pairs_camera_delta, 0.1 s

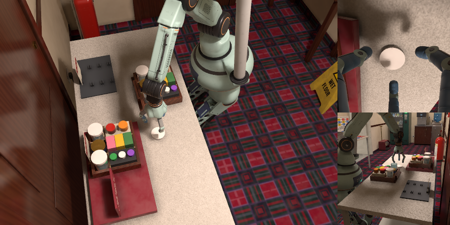R -56 41 1396, 0 55 84, 100 8 -5, 78, tips 0 -47 147, 41 24 147, -40 23 146. Base. Camera 1260, 0 -55 -83

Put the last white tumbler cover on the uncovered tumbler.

position x=+6 y=+31 z=+6 rotation rx=-0.6 ry=-0.9 rz=-1.5 grip=+1 thumb thumb_x=+0 thumb_y=+0 thumb_z=+0 index index_x=+0 index_y=+0 index_z=+0 middle middle_x=-1 middle_y=+1 middle_z=+0
